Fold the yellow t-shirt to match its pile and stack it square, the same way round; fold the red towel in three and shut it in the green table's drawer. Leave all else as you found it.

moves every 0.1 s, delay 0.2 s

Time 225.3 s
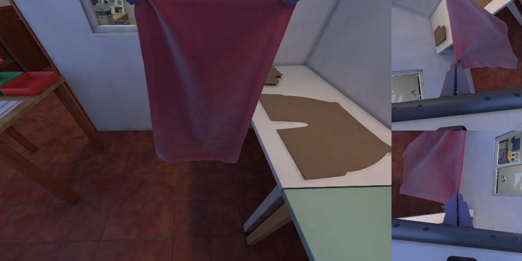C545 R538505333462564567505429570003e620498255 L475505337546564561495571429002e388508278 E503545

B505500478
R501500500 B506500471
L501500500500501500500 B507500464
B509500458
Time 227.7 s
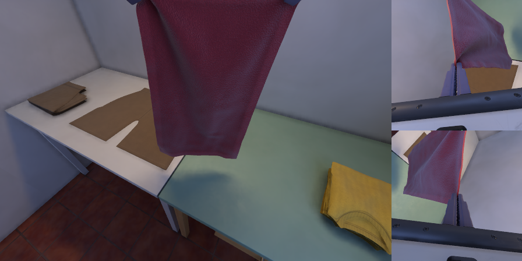C545 R538505332463564567505429571003e620499254 L476505337547564561495571429002e388508278 E503545

B513499439
B512499444
R499500501 B511499448
B509500454
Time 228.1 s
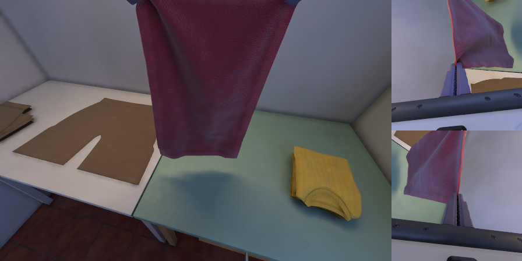C545 R538505332463564567505429571003e621499252 L476505337547564561495571429002e389508281 E503545

B508500460
L499499499 B507500466
B506500472
L499500500 B505500479
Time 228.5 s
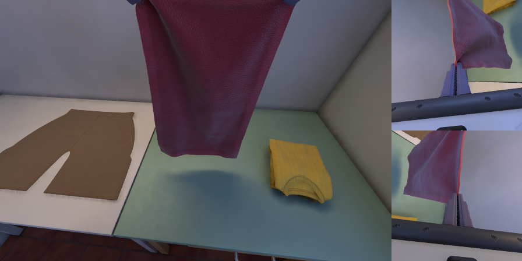C545 R538505333463564567505429571003e620498254 L476505337547564561495571429002e388508278 E503545

B503500486
R498499500 B501500493
hold
hold
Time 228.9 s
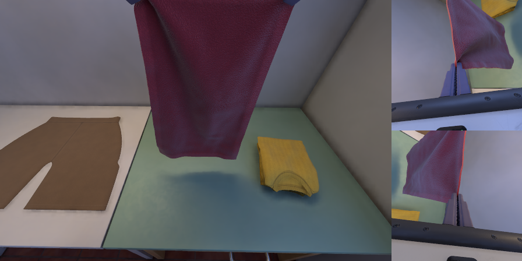C546 R538505333463564567505429571003e620498254 L475505337547564561495571429002e387508278 E503545

L499500500
hold
hold
hold
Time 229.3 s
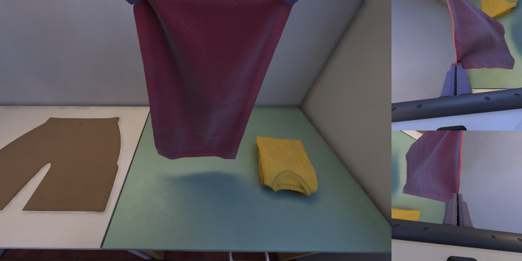C545 R538505333463564567505429571003e619498255 L475505337547564561495571429002e387508278 E503545

hold
hold
hold
hold
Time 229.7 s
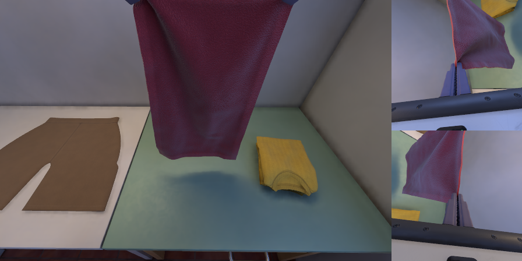C545 R538505333463564567505429571003e619498255 L475505337547564561495571429002e387508278 E503545

hold
hold
hold
hold
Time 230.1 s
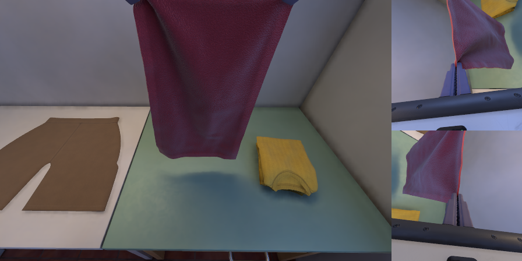C545 R538505333463564567505429571003e619498255 L475505337547564561495571429002e387508278 E503545

hold
hold
hold
hold
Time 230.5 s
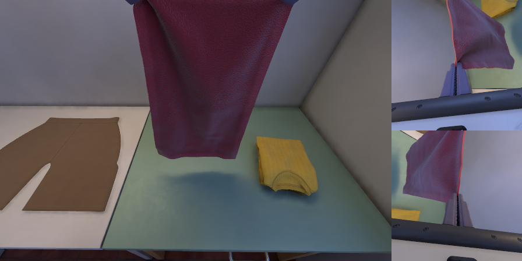C545 R538505333463564567505429571003e619498255 L475505337547564561495571429002e387508278 E503545

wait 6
R498500507 L497500507
R495500515 L495500514500499500500
R493501521501500500500 L494501519501499500500
R493501523501499500500 L493501521501499501500
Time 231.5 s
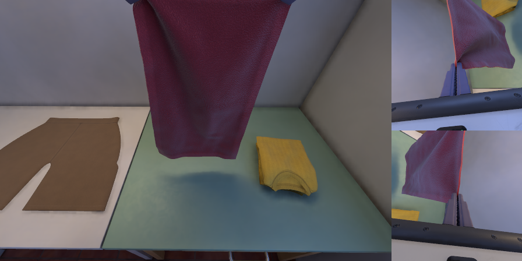C545 R537504335463564567505429571003e619498256 L474505339547564561495571429002e387508278 E503545

R493501524501499500500 L492501523501498501500
R493501526 L492502524501498501500
R493502528501500499500 L493502526501498500500
R493503529501499499500 L493502527501498500500
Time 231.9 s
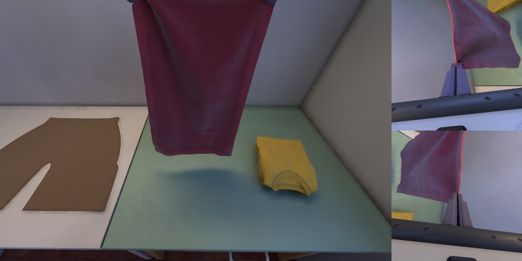C545 R534505345462564567504429570003e614497261 L471505349545564563496571430002e389509280 E503545

R494503529502499500500 L494503527501498501500
R495504530e488500512 L495504528502498501500
R496504530501499500500 L496504527502498501500
R497504529501499500500 L496504527501498501500
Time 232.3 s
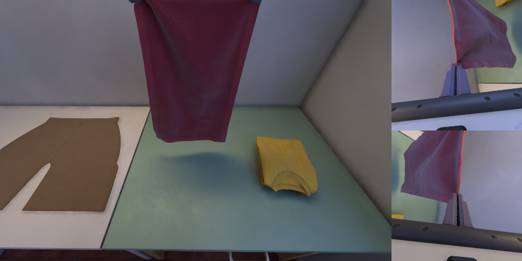C545 R531506358462564567502428569003e608497268 L469507361542564565498572431002e391510283 E503545

R499505528502500500500 L498505526501498500500
R500506527 L500506525502498500500
R500508525501500499500 L501508523
R500511523501501499500 L500511522501499501500
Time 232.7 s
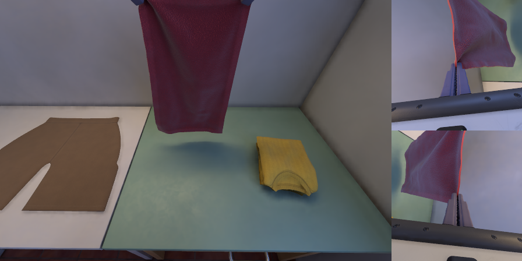C545 R530509371461563568501427568003e602498275 L467509373540563567499573432002e395511287 E503545

R500513521 L500512520
R500513519502501500500 L500512518
R501511517 L500511515501500500500
R500509514 L500509512
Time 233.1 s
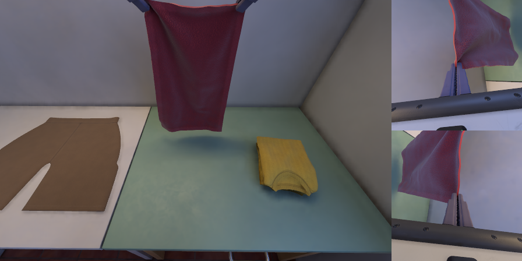C545 R530514381463563568501427568003e598501280 L468514382539563568499574432002e399513290 E503545

R500505507 L500505507
R500501502 L500502502
hold
hold
